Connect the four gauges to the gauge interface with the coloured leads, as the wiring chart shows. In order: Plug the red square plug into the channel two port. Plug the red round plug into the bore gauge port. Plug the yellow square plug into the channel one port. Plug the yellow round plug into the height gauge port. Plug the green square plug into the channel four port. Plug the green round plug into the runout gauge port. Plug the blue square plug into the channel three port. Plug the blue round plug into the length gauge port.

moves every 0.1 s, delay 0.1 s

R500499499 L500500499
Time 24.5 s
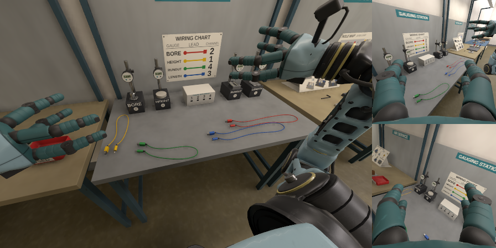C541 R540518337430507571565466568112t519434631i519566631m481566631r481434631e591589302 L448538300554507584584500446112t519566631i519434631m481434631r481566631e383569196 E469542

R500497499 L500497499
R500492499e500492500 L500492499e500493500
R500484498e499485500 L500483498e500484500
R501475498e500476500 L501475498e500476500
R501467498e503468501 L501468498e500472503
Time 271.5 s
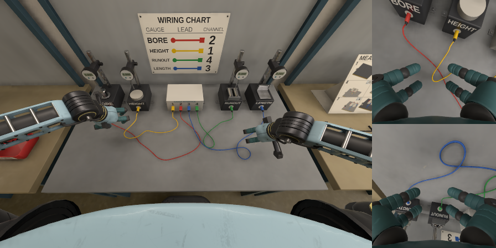C557 R578623317508591540402514485044t519470614i519530614m481530614r481470614e629553246 L425619332493591541595494530044t519530614i519470614m481470614r481530614e377553255 E500557

hold
hold
hold
hold
hold
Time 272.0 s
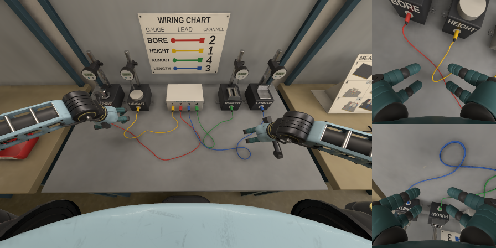C557 R578623317507592540402514485044t519470614i519530614m481530614r481470614e629553246 L425619332493591541595494530044t519530614i519470614m481470614r481530614e377553255 E500557

done
